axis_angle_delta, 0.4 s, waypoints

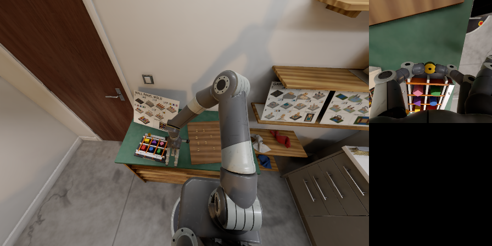R 415 270 926, -5 1 -100, -100 9 5, 20, tips 0 -24 157, 30 126 156, 0 19 159, -30 127 155. Base. Camera 14 164 1792, 60 6 -79, 9 -100 0

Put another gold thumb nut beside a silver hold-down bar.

position: -1.8 9.3 0.1; rotation: 0.00 0.01 1.00 29.4; gripper: 0.6; thumb: 0.0 1.3 -0.6; index: 0.0 0.2 -0.2; middle: 0.0 -2.2 -1.2; ring: 0.0 0.0 0.0
base: 0.0 0.0 0.0
